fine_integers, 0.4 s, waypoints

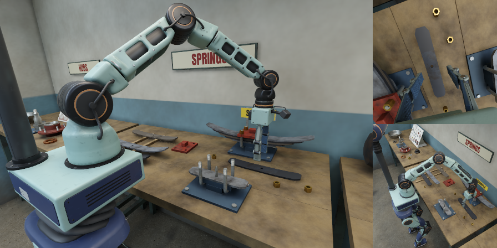R 510 -319 83, -1 1 -100, -100 5 2, 75. Base. Camera -233 -484 431, 79 54 -29, 55 -83 -6
51050,-31947,8341,21674,-22676,-257,7472,0,0,0

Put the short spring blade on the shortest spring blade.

51911,-32358,6502,21700,-22730,-23,7473,-13,93,2
